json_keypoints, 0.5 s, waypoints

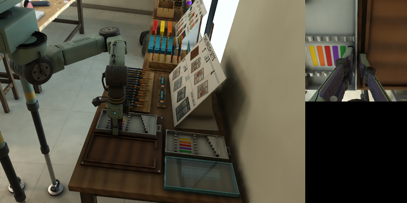R 542 -67 834, 0 0 -100, 0 -100 0, 11. Base. Camera 661 -756 1517, 1 79 -61, 99 6 10
{"arm": {"points": [542.5, -67.8, 954.4, 542.1, -51.7, 834.5, 542.1, -82.7, 834.4]}, "base": [0.0, 0.0, 0.000]}

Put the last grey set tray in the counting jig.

{"arm": {"points": [593.5, -79.9, 986.0, 593.9, -65.1, 865.9, 593.9, -96.1, 866.0]}, "base": [0.1, 0.0, 0.000]}
